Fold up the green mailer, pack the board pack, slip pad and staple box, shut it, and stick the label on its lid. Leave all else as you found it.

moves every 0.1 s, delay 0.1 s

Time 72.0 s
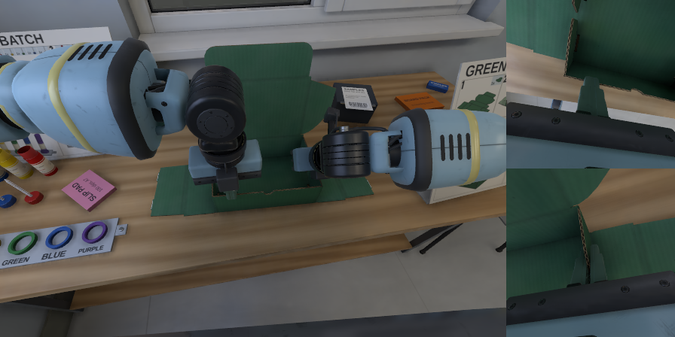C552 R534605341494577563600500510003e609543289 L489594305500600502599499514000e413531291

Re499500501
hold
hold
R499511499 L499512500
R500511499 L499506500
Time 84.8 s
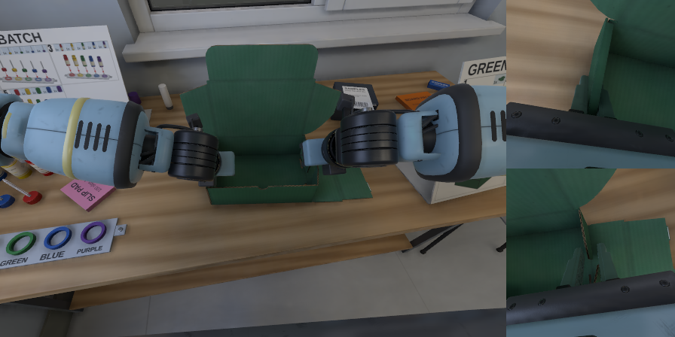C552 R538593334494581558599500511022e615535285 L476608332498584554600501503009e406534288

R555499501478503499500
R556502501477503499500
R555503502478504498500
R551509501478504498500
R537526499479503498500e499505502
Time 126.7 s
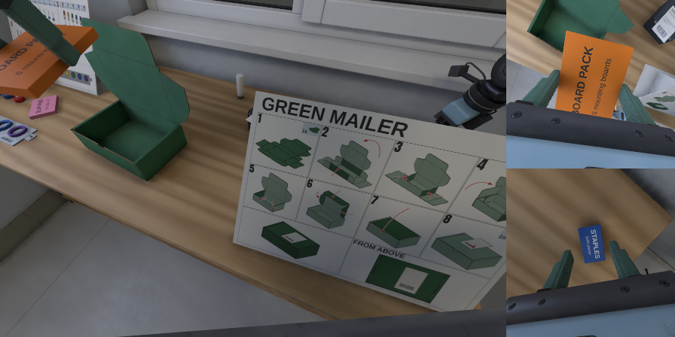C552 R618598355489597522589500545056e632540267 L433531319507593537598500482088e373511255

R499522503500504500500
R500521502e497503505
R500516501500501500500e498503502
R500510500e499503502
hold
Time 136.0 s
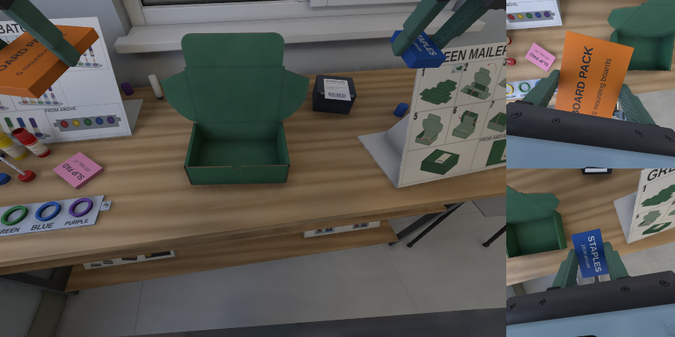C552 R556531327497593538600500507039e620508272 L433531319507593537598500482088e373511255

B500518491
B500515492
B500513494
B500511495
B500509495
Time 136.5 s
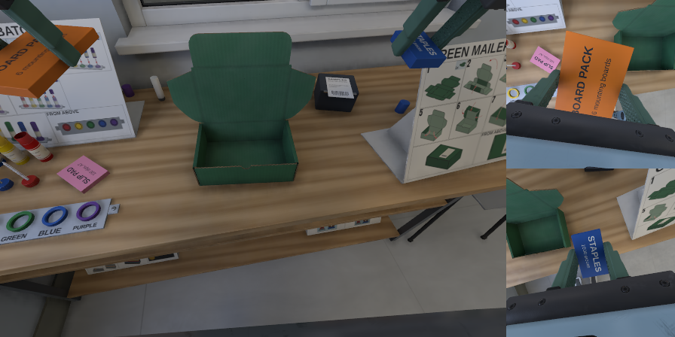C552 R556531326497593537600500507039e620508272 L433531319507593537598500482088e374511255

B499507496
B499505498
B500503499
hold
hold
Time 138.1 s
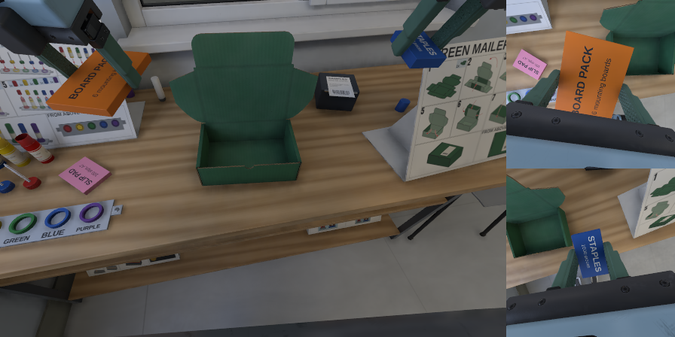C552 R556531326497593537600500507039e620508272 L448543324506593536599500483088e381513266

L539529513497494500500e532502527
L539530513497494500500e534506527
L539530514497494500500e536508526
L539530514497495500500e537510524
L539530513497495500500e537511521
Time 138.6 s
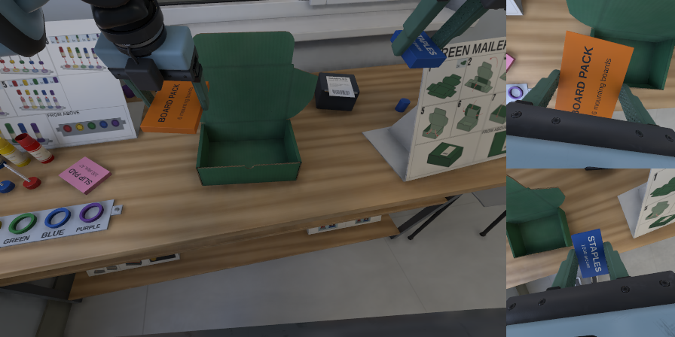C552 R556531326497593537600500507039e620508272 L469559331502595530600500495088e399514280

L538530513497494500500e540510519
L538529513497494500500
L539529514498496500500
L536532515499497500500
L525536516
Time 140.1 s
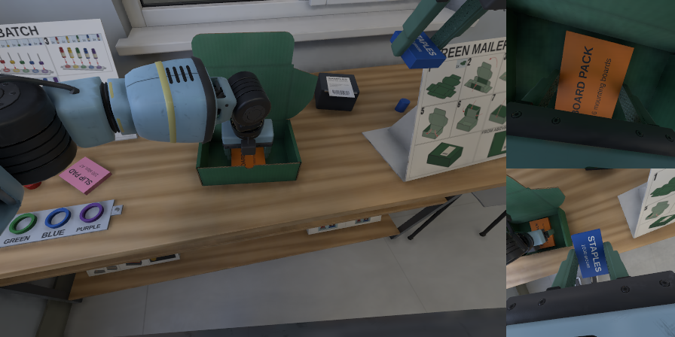C552 R556531327497593537600500507039e620508272 L497609344499597524600500506088e432540294

hold
L500500500500500500513
hold
hold
hold
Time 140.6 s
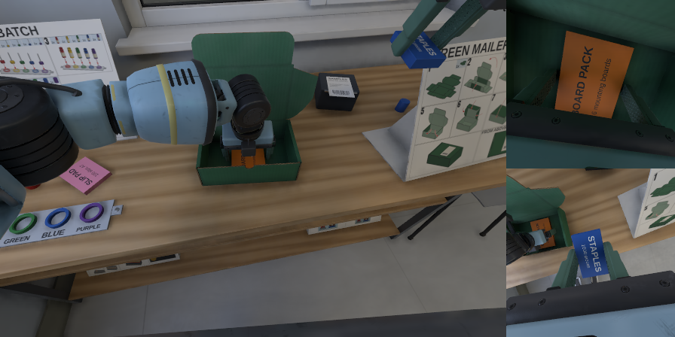C552 R556531327497593537600500507039e620508272 L497610344499597524600500506100e432540294

L500498500
L500489500
L500476500e499484500
L500462500e498476499
L499452499e497473498
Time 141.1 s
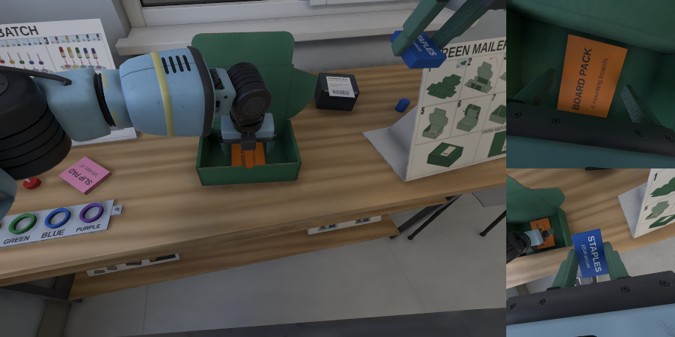C552 R556531326497593537600500507039e620508272 L497603344499597524600500506101e431537294

L494449499
L486455498499499500489
L470472496498494499500
L455489494497489499500e461493491
L446498494497486498500e457495489
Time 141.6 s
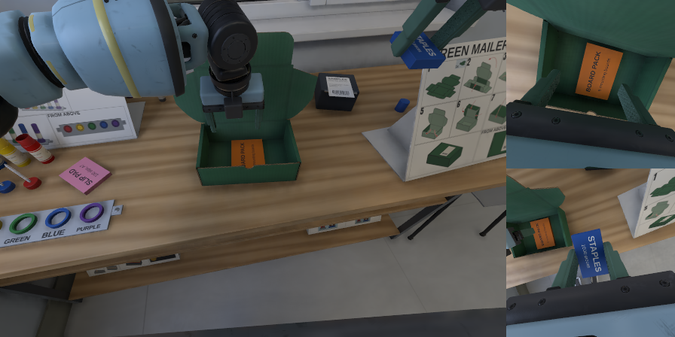C552 R556531327497593537600500507039e620509272 L488582343498597523599499512090e424526292

L446500494497485498500
L446501493496484498500
L447500493496484498500
L446501493496485498500e462502481
L446501493496485498500e465500480
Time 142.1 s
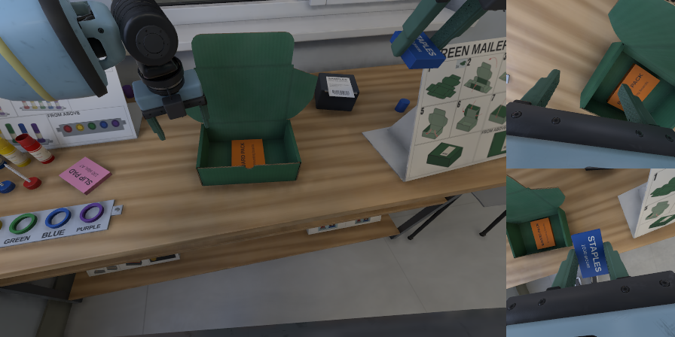C552 R556531327497593537600500507039e620508272 L459582340497599516592497539090e402526285

L446500493496485498500e466501478
L447499493496485498500e470502479
L446501493496485499500e471503477
L447501493497484498500e473504477
L447500493497484498500e476504478
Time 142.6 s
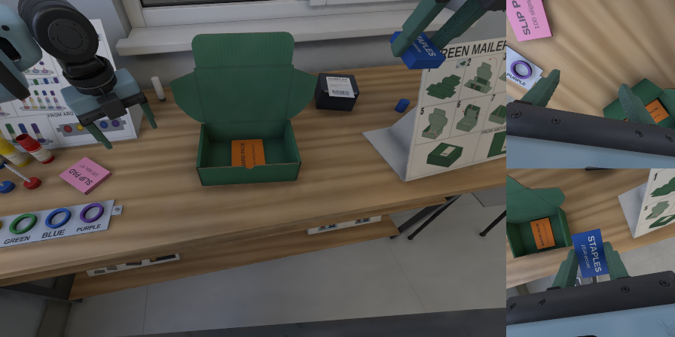C552 R556531327497593537600500507039e620509272 L433582337497600509579497561090e384527273

L447499493496485498500e478503477
L446500493496485498500e481503479
L447502493496485498500
L448506493497488499500
L453514494498491499500
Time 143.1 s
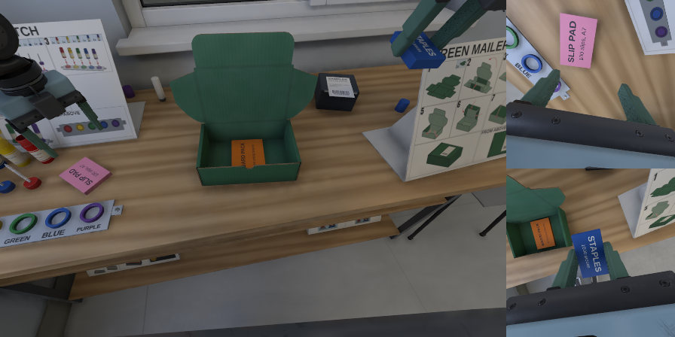C552 R556531327497593537600500507039e620508272 L402582333500600501556499583090e372529261

L469531496499495500500
L487544499e497514498
L498542500e500513502
L501530501e501508502
L501516500e500505500
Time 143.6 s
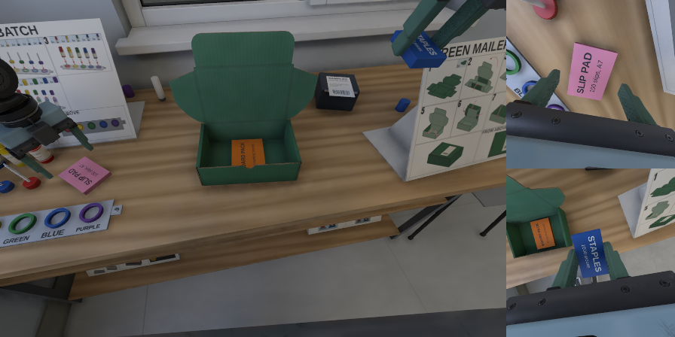C552 R556531326497593537600500507039e620508272 L391599331500600500551500586090e369535257

L500505500
hold
hold
hold
hold
L503506498
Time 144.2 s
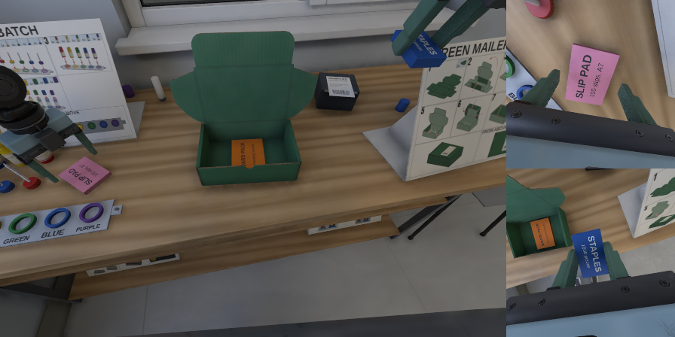C552 R556531326497593537600500507039e620508272 L391602331500600500551500586090e369536258

L505512497
L504516497
L502516499
L501514499
L500510500
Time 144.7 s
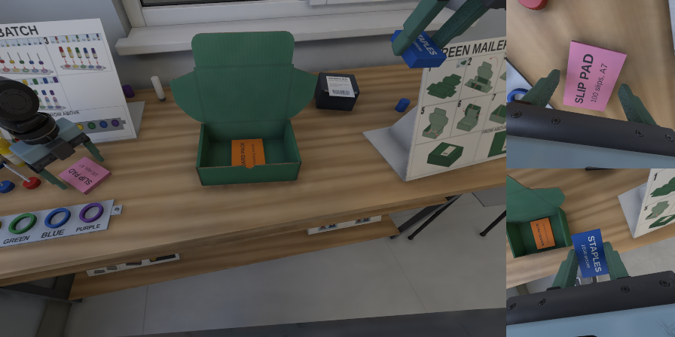C552 R556531326497593537600500507039e620508272 L392609330500600500551500586090e369539258

L500505500
hold
hold
L500500500500500500471
hold
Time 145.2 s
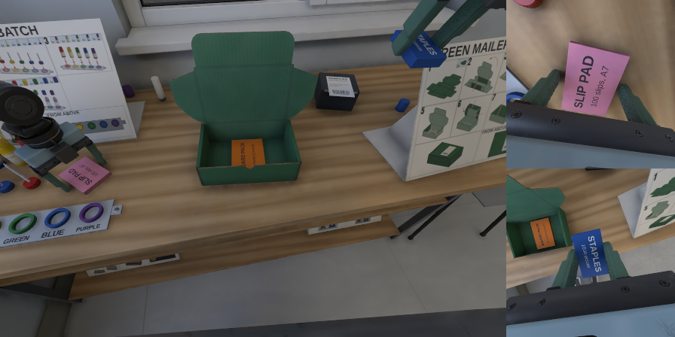C552 R556531326497593537600500507039e620508272 L392611330500600500551500586089e369540258

hold
hold
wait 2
L500489500
L500476500
L500461500e498484496
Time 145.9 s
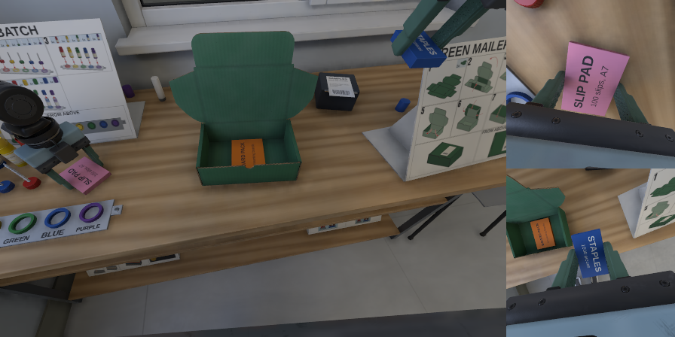C552 R556531326497593537600500507039e620508272 L393609330500600500551500586073e369539258

L501452500500501500500e499480497
L506448501500504500500
L513453501499508500500
L529469504499513500500
L544486507500517500500
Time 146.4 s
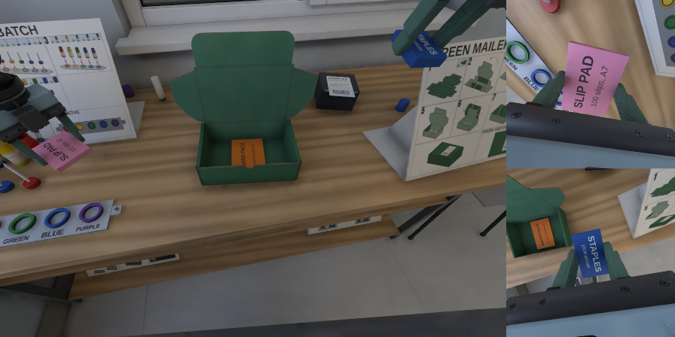C552 R556531326497593537600500507039e620508272 L395585330500600500556500583073e369531257

L552497508500518500500e518495522
L553500507500518500500e521494524
L553501507500518500500e523495524
L553501507500518500500e525499525
L553501508500518500500e527500524
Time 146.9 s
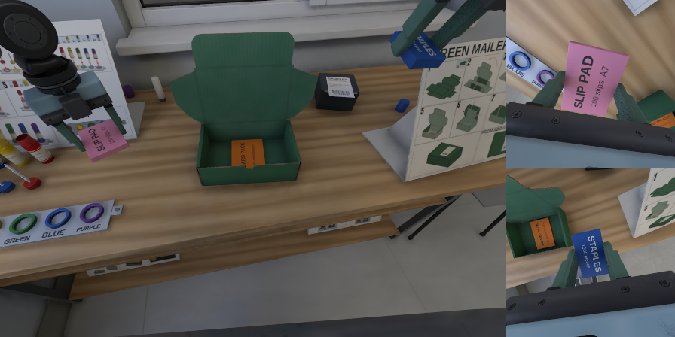C552 R556531327497593537600500507039e620509272 L418582334500600500578500563073e379528269

L552501508500518499500e530497524
L552501507500518499500
L553500507501518500500
L553501507500518500500
L553501507500518500500
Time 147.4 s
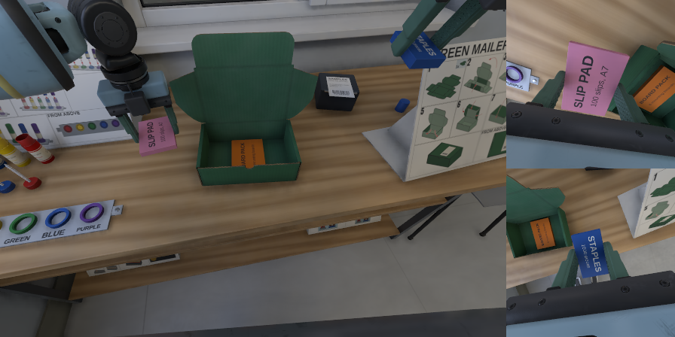C552 R556531327497593537600500507039e620508272 L450583338500600500595500530073e396528282

L553500507501515500500e541500518
L552501507501512500500e544498516
L552500508e547499514
L553502507500502499500e548500511
L551508506
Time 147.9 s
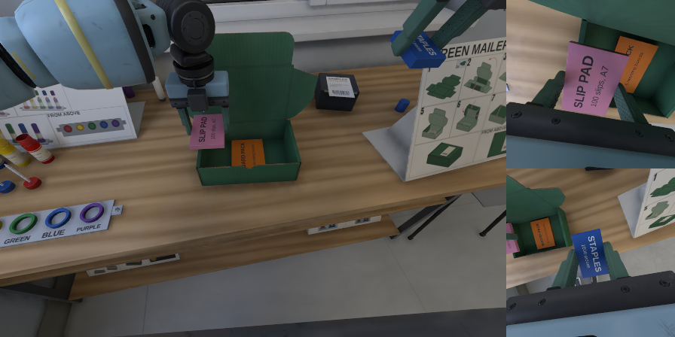C552 R556531327497593538600500507039e620508272 L478583342500600500600500506073e419528291

L546514506
L530530504
L513543503
L502542502
L500531500
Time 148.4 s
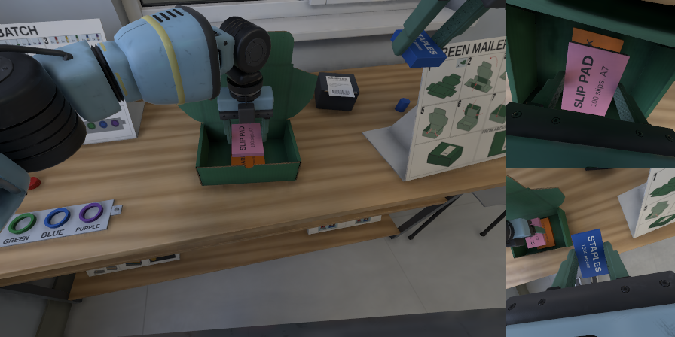C552 R556531326497593537600500507039e620508272 L497595344500600500600500506073e438535294

L500520500
L499513500e501502500
L499508500e502500501
L499505500
hold
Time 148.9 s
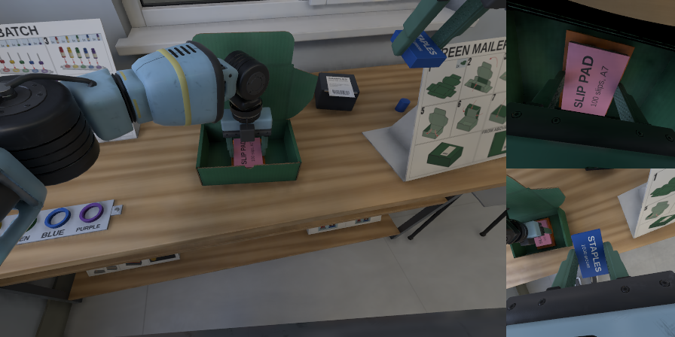C552 R556531326497593537600500507039e620508272 L497606344500600500600500506073e439540294

hold
L500501500500500500513
hold
hold
hold
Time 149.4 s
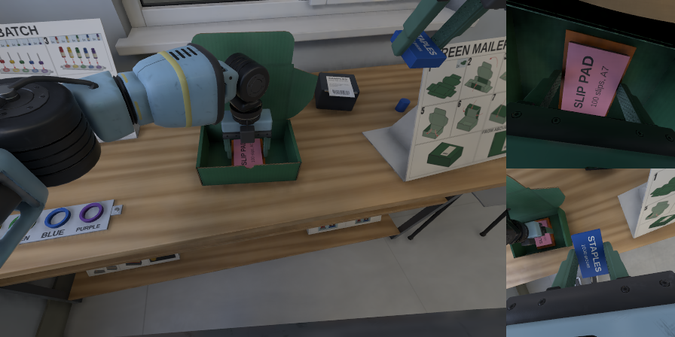C552 R556531326497593537600500507039e620508272 L497607344500600500600500506086e439541294

L500494500
L500484500
R495504501 L500470500
R487511504 L501458498
R477520508 L498455492497496497500
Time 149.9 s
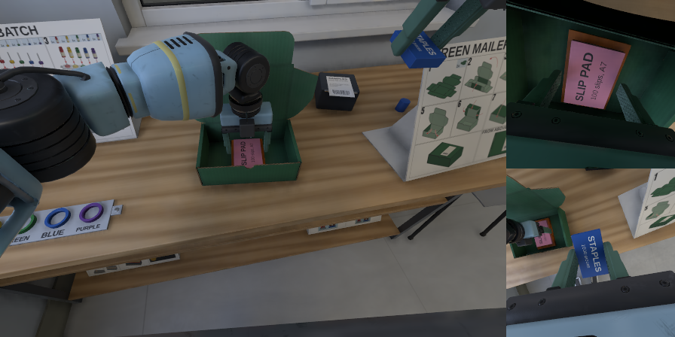C552 R556531327497593537600500506039e620508272 L497602344500600500600500506086e438538294

R467528512499500500500 L492459483492489491500e474484498
R460534513498500500500 L484463480487483486460e460490495
R458536513497500500500 L476464484483479482460e454497493
R459536513497500500500 L472463488481477479460e452502491
R460536513496500500500 L470462490481476478466
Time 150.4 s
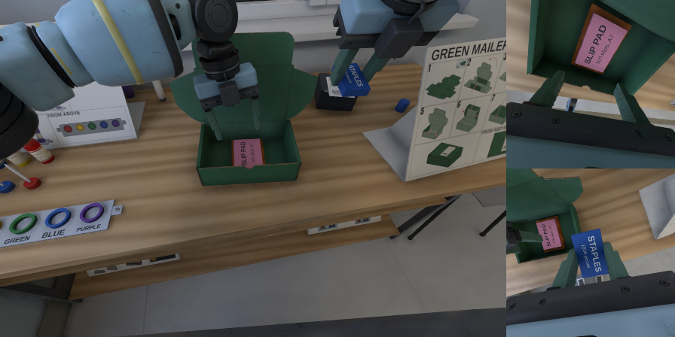C552 R538547333498594535600500506039e608511284 L491578337520597486594485530070e423531293

R460535513496500500500 L470461491481475479500
R460536512496500500500 L469462492480475479500
R459535513496500500500e461514518 L469461496480476479500
R459535513496500500500e459514516 L469461502481476479500e463508481
R460536513497500500500e459517514 L473466515481476479500e475508486
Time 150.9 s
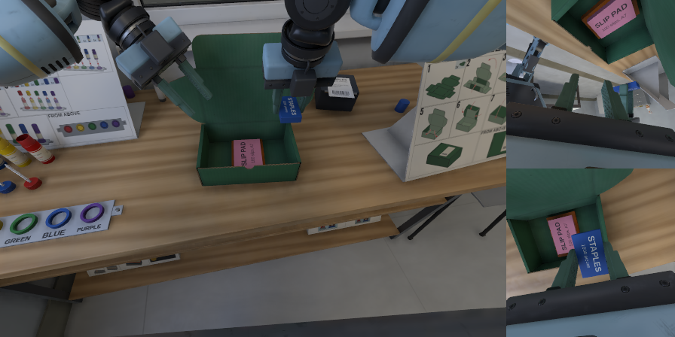C552 R516566340499596527600500506039e587518296 L475558333564573475561472574036e398535284

R462536513e461519511 L478475532482476479500e490512494
R469541511e468522508 L485486546481476479500e504518502
R479547507e479525506 L490492553481475479500e514526509
R490546503e490524504 L494497548484478481500e516526510
R497536501e497519502 L496499538487483485500e514519507
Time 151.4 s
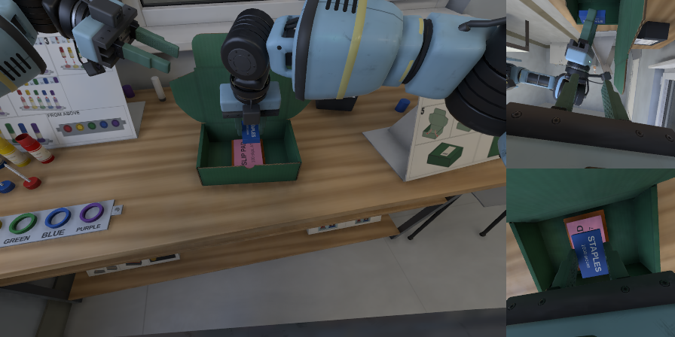C552 R498588346499597524600499506039e569529301 L464545350593535492512489599036e394543282

R500525500e500513501 L498499524492489491500e510511505
R500516499 L500500511497495496500
R500510500
R500507500
R500504500
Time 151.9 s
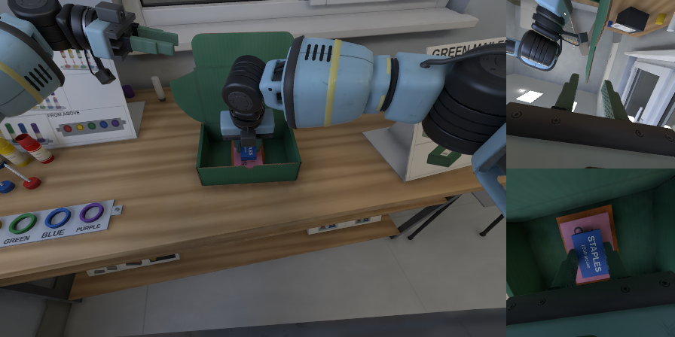C552 R497601346499597524600500506039e567536302 L463544362598520505494502600036e398548284

hold
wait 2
R501500500
hold
R500500500 L501500500
hold
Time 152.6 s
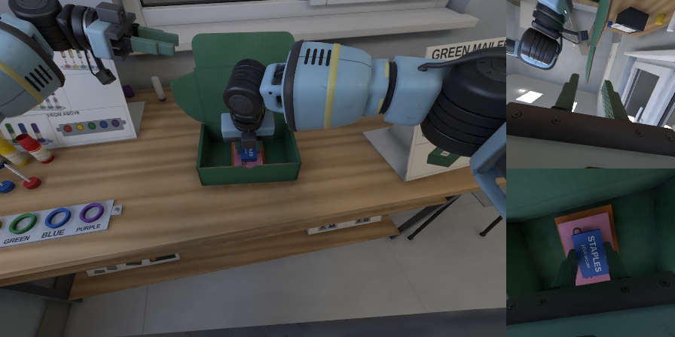C552 R498602346499597524600500506039e567536302 L463544362598520505494501600036e398548284

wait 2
R500500500500500500513 L499500500
R500498500 L498500499
R500489500 L498500500
R500477500
R500463501 L500500500
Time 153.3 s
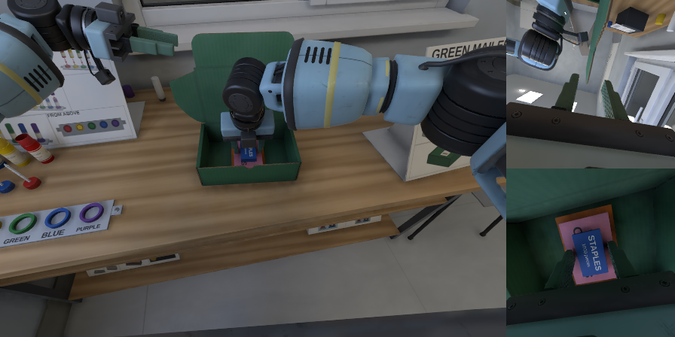C552 R497602346499597524600500506052e567536302 L463544362598520505494501600036e398548284

R501453501e502473497
R500448500500499500500
R500447500499497500500
R499447500497489501500
R499447500496482502484
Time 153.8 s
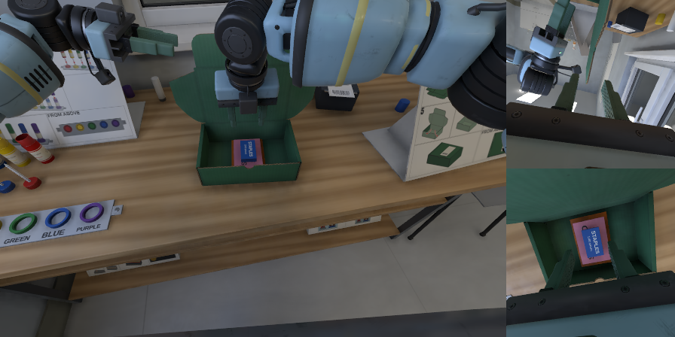C552 R497576346498597524600500508052e568523301 L463544362598520505494501600036e398548284

R499448499496478502500e500481495
R499450497496478502500e498480494
R504456491495478503500e503483495
R514465486495478503500
R531481491496478502500 L500500500
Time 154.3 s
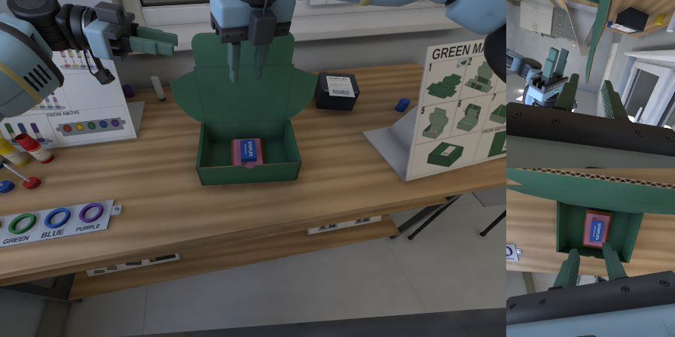C552 R498549344486598513589507545036e569513298 L463544362598520505494501600036e398548284

R544494500496477502500
R551501506496477503500
R551501508498478504500
R550500509502479506500e539511491
R549500511505480507500e538510489
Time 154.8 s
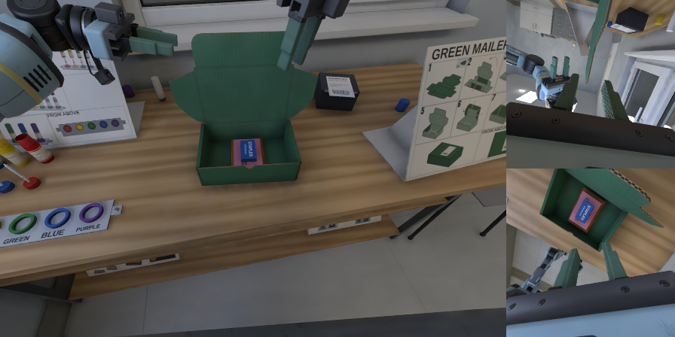C552 R520544343477597500563515576036e586518296 L463544362598520505494502600036e398548284

R547500517507480508500e531510490
R541500524507480508500
R523500532506482508500
R506501538505483507500
R496510537506482507500
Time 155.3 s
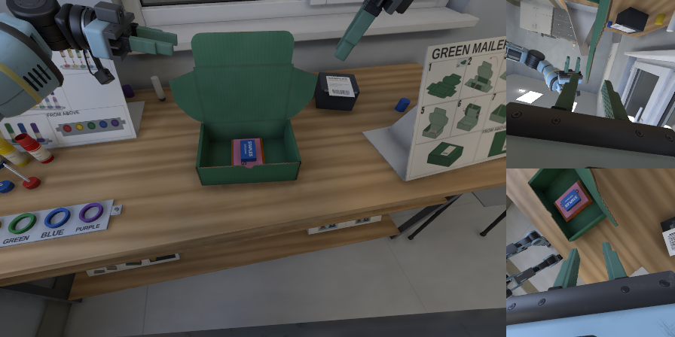C552 R541543352464593500532512594036e597522293 L463544362598521505494501600036e398548284

R493525531507481508500
R494533521506483507500
R496532510505487506500
R498521503504491504500
R500509500
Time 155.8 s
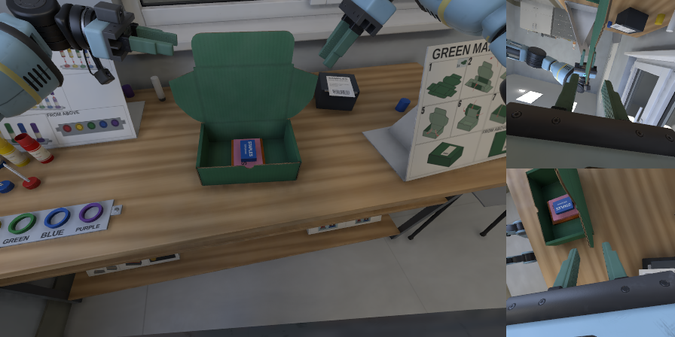C552 R540555368451587496498504600036e585529299 L463544362598520505494502600036e398548284

hold
hold
hold
R492511496500500500490 L513503499500500500490
R485521492500500500476e510512498 L525505498500500500478
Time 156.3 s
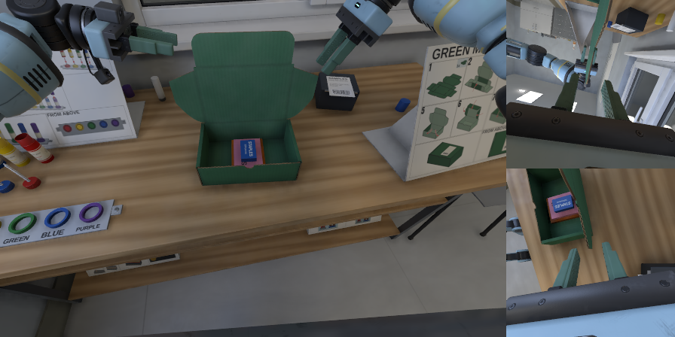C552 R540557368450586496494502600036e586531299 L463544362598520505494501600036e398548284

R483526493e507514499 L530506499
R486523497500500500487e501510501 L527505501500500500486
R491515499e499507501 L516505501
R495509499 L507502500
hold
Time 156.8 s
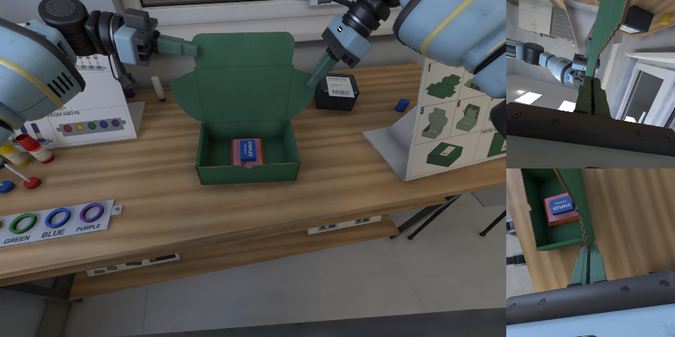C552 R534566366450587496495501600002e589536299 L474546362598520506494501600002e401551285

L506502500502500500500
L506503497513500501500
L506504493526500502500
L507507489539500503500
L507510487548501504500e480524482
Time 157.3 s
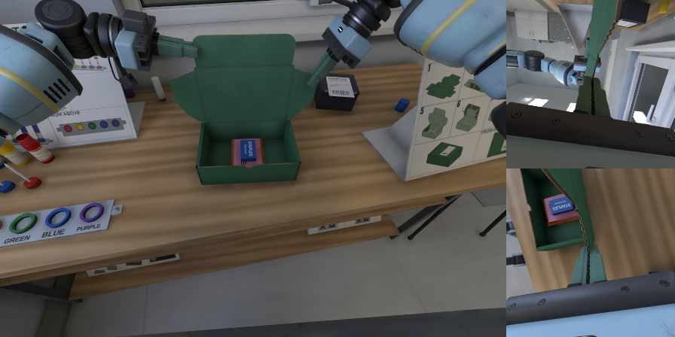C552 R534566366450586497495501600002e589536298 L474546361597520509493488599002e397553283

L507513488551501504500
L507515490550501504500
L507516493548500505500
L507517495546500504500
L507517498544500504500e509531490
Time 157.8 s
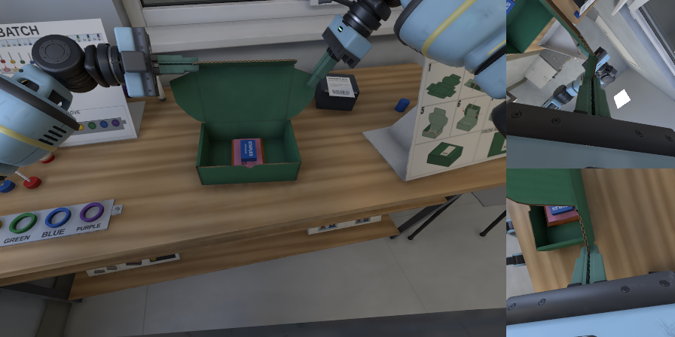C552 R534566366450587497495501600002e589536299 L474550354597511524496417555002e390568273

L507518500543500504500e514528493
L507517502542500504500
R494509499 L507517504541500504500
L507516506541500504500
L507515507540500504500
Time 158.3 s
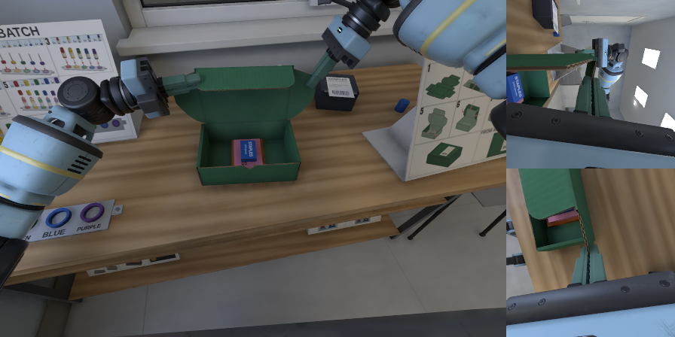C552 R534566366450587497495501600002e589536299 L474558353596493526501404470002e397584269

L507514509539500503500
L507512509536500503512e524505509
L506508505e511502505
L501504500498499500516e496501497
L489500494480500499500
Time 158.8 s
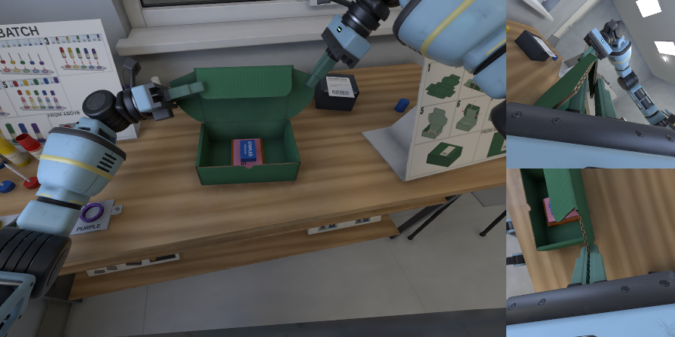C552 R534566366450587497495501600002e589536299 L474562356597483518505440420014e408589272

L478499490472500499512
L475499490484502505500
L480499492501506513500
L479498492512512522500
L474498491517515529500
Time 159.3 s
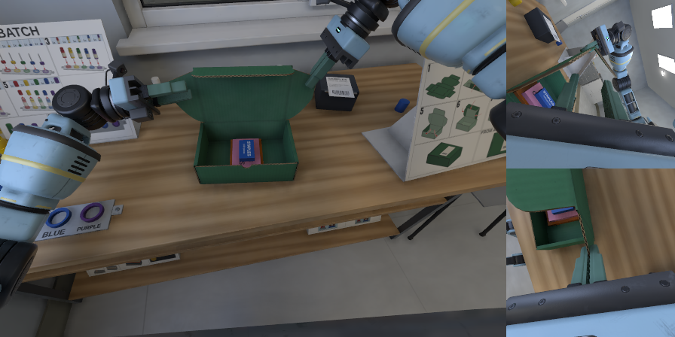C552 R533566366450587497494501600002e589536299 L466562351598496518508423437036e397585269

L473493496519516532500
L477490504520517532500
L483487514520517533500
L489487520519516533500
L494489523519516533500
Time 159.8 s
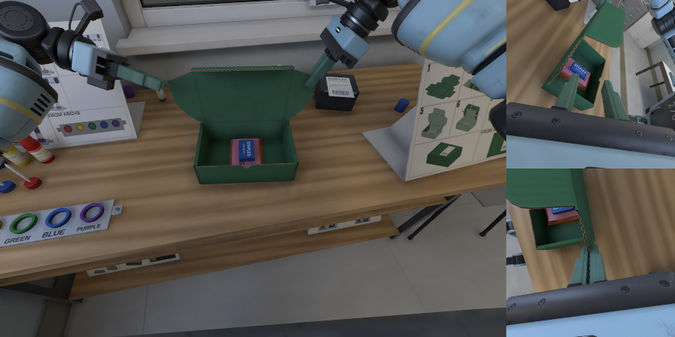C552 R533566366450587497494501600002e589536299 L454558351588548498520459411036e396559281

L497495523519516531500
L501504516516513526500
L503512508512509519500
L503511504506505510500
L501505502
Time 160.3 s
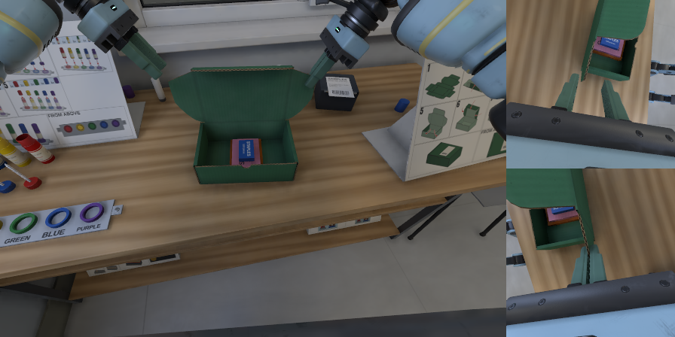C552 R533566366450587497494501600002e589536299 L452557360553585501507496400036e409539289

L501501501500500501500
L500501501
L501503502500500500494
L506513506500501500500e504501501
L511523509500502500488
